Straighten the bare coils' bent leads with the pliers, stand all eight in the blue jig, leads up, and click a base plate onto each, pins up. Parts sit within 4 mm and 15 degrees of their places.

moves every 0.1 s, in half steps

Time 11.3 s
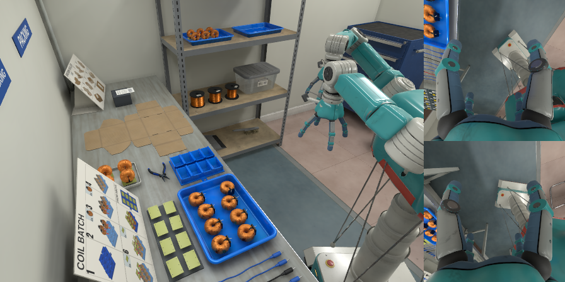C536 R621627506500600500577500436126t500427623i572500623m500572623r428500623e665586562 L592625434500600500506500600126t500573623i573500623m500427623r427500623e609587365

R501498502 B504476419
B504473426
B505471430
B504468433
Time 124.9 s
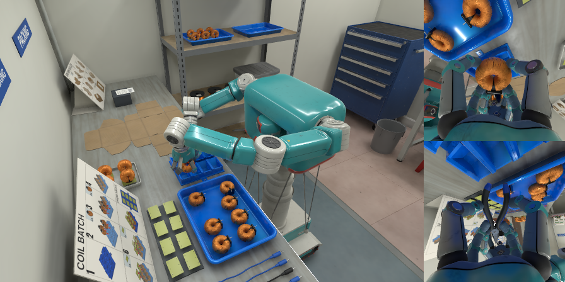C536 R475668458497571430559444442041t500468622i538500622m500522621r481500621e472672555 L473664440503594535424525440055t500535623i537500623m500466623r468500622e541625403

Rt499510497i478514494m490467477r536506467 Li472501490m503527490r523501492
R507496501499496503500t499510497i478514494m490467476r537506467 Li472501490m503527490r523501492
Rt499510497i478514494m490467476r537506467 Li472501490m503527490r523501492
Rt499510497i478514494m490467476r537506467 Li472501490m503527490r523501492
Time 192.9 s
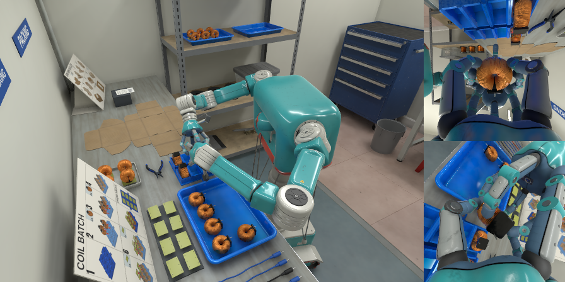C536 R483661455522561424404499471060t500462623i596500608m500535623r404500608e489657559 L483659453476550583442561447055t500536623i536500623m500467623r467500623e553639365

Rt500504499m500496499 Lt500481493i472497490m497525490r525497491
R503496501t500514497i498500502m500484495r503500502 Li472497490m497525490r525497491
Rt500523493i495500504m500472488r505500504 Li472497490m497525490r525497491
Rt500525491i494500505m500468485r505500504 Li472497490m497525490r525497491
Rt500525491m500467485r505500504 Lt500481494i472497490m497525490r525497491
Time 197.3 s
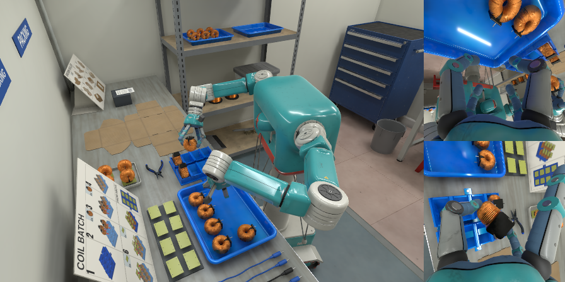C536 R475665473483579442409509539055t500465623i598500607m500533623r402500607e487652570 L507667414507586551404519481068t500541623i541500623m500459623r459500623e570631359

R485498536518548490500 L547524440468542516500
R487498535518546492500 L549524439468542516500
R487500535517546493500 L549524441468542516500
R486502533517546493500 L548524442468542516500
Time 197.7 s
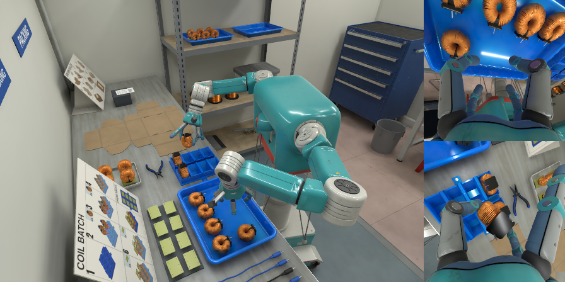C536 R471666481470587461428507569055t500465623i598500607m500533623r402500607e486646569 L517673400508596526401506509068t500541623i541500623m500459623r459500623e579626358

R487506530517544493500 L546524443469542515500
R492512523514540492500 L543520446471538514500
R496520514512534493500 L538518454475532512500
R499522507511526496500 L531514465480526509500
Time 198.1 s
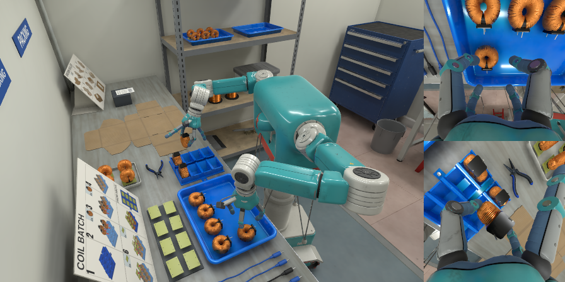C536 R469670485467591477448503586055t500465623i598500607m500533623r402500607e486644566 L525678390503600507405501531068t500541623i541500623m500459623r459500623e591618360

R501518502508518498500 L521508477488518507500
R502510499504510498500 L513504486493510504500
R503502501502504499500
hold
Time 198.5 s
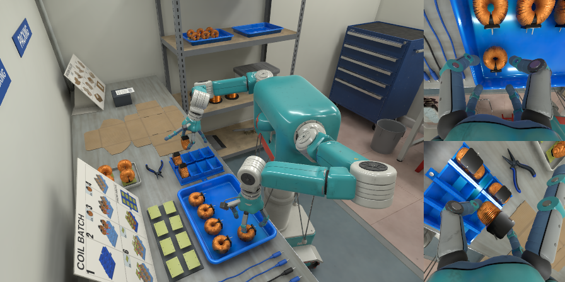C536 R468673486466593484457500590055t500465623i598500607m500533623r402500607e486645563 L528680386501600500408501540068t500541623i541500623m500459623r459500623e595614361

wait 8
R502494499
hold
hold
hold
R503514501 L500514500500498500500
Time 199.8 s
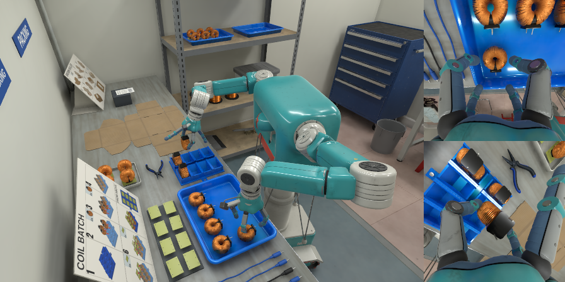C536 R468673486466593484456500590055t500465623i598500607m500533623r402500607e486644563 L528680386500600500408500539068t500541623i541500623m500459623r459500623e595614361

R503534501499502498500e503528501 L500532500
R503550501501502497500e504538503 L500546500501496502500
R502554499 L498550501
R503548501 L500546500
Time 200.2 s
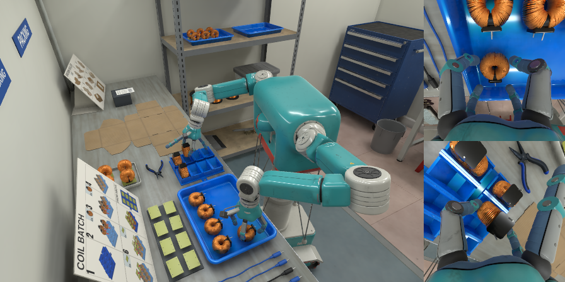C536 R468685485468593484457500590055t500465623i598500607m500533623r402500607e487651564 L527690386500600500407500537068t500541623i541500623m500459623r459500623e593618360

R503540501 L501538502
R503528501 L503526501498498501500
R503516501 L503516501
R503504501 L502506499
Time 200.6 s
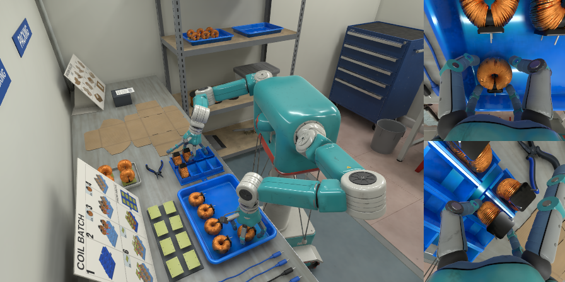C536 R469691486467593484457500590055t500465623i598500607m500533623r402500607e487655565 L527696386500600500407500537068t500541623i541500623m500459623r459500623e591621359

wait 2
Lt500496500i496500500m500504500r504500500
R502498499 Lt500495500i495500500m500505500r505500500
R500500500 Li495500500m500505500r505500500
R501502502 Lt500501500i495500500m500505500r505500500
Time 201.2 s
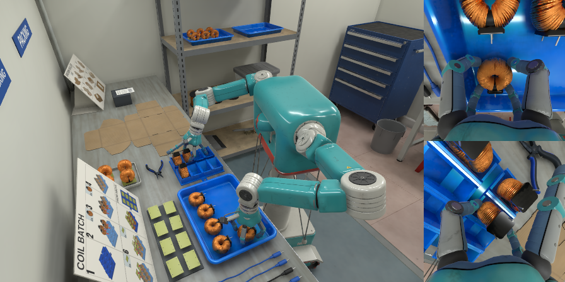C536 R469691485468593484457500590055t500465623i598500607m500533623r402500607e488655565 L527696386500600500407500537062t500538623i538500623m500462623r462500623e591621359

R503500501 Lt500501500i495500500m500505500r505500500
R503500501 Li499500500m500505500r501500500
R502502499 Lt500493499i490500498m500509498r510500498
R502504499 Lt500485497i480500494m500519494r520500494
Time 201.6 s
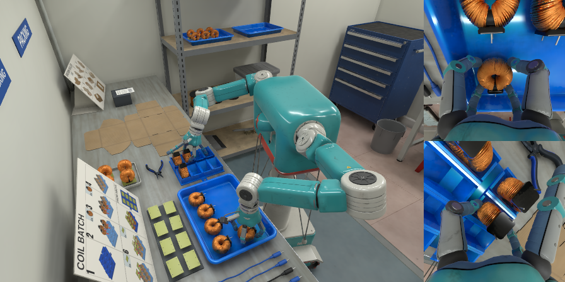C536 R468692486467593484457501590055t500465622i598500607m500533623r402500607e488656565 L527696386500600500407500537057t500537623i535500623m500466623r465500623e591621359

R502506499 Lt500480494i471500489m500527489r528500489
R502498499
Li473500490
hold
R503498501
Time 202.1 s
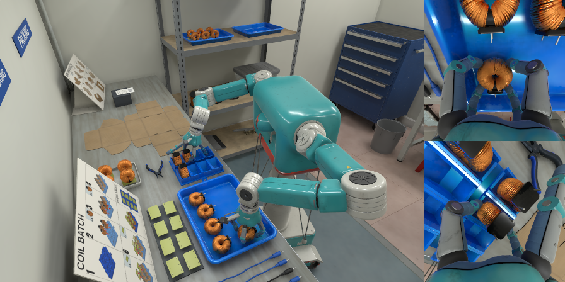C536 R468692486467593484457500590055t500465622i598500607m500533623r402500607e488656565 L527696386500600500407500537055t500536623i535500623m500467623r466500623e591621359

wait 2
Rt500512497i501500499m500482495
Rt500501500i501500500m500499500
Rt500499500m500501500
R502498499t500498500m500503500
Rt500497500i499500501m500504500
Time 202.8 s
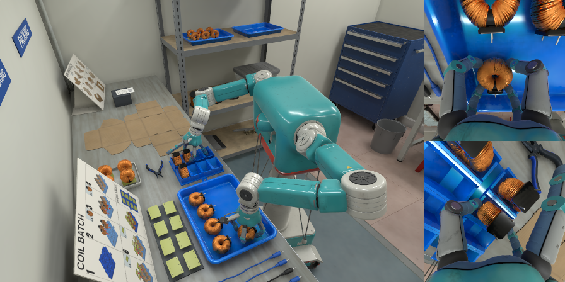C536 R469692486467593484457500590059t500463623i598500607m500535623r402500607e488656565 L527696386500600500407500537055t500536623i535500623m500467623r466500623e591621359

Rt500492500m500510500r500500501
Rm500511500r501500501
Rt500495500m500511500
Rm500504500r502500502
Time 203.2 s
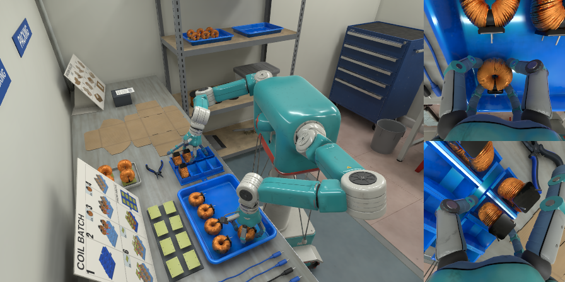C536 R469692485468593484457500590076t500456623i597500608m500545623r403500607e488656565 L527696386500600500407500537055t500536623i535500623m500467623r466500623e591621359

Rm500500501
Rm500498500 L502484499
Rm500498500 L500460500
R501484502 L495434507502496499500
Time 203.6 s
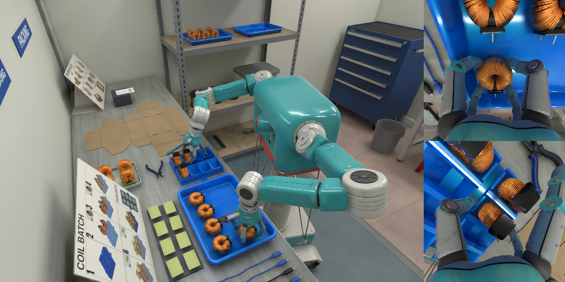C536 R469692485468593484457500590077t500455623i597500608m500545623r404500608e488656565 L527693386500600500407500537055t500536623i535500623m500467623r466500623e592619360

R501462502 L488414520507490496500
R504438498498494501500 L476418536517480493500
R506420494495484503500 L460444556527468487500
R509422491489470504500 L452466570532460484500
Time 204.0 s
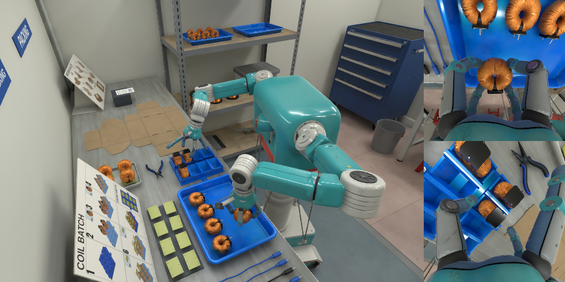C536 R469681485467593481452501588076t500455623i597500608m500545623r404500609e487650565 L522678394504599512403502523055t500536623i535500623m500467623r466500623e587622359

R510438485483458507500 L450472575532456484500
R514452483482452508500 L450472575532456484500i473499490m500525490r527499490
R514456483480450509500 L452474574535458485500i473499490r527499490
R514456483480450509500 L450474575535458485500i473499490r527499490
